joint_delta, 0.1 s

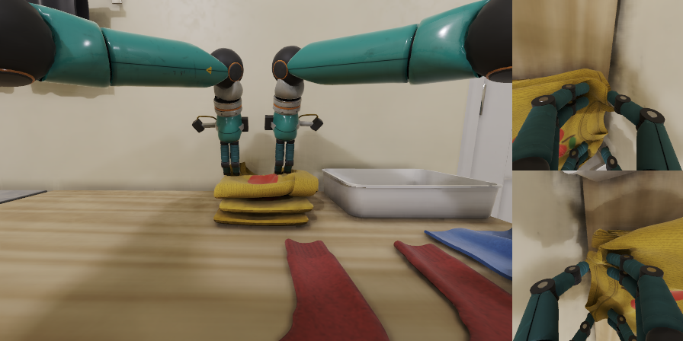R joints 111 35 -63 59 60 -77 -131, 750 -65 871, 49 1 -87, -87 0 -49, 25, tips 0 -21 145, 12 20 147, -12 21 147. L joints 111 33 -62 57 -121 77 48, 751 59 867, 48 0 -87, 87 0 48, 25, tips 0 22 146, 12 -20 146, -12 -20 146. Torso joints 359. Base. Head 0 9. Camera 185 0 940, 99 0 -15, 0 -100 0

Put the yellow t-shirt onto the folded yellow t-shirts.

R511495504483508492487499t500500500i500500500m500499500 L508499503491507507491501t500500500i500499500m500499500 B500500500 E500501
